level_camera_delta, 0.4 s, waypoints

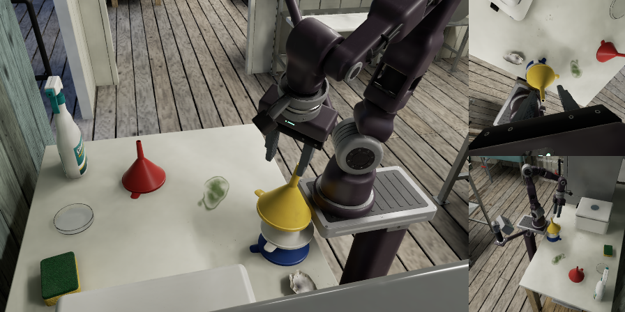R 105 425 542, 1 95 30, -86 -15 49, 50. Camera 692, 2 61 79, 100 -3 0

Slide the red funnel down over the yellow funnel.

R394501557503450498500
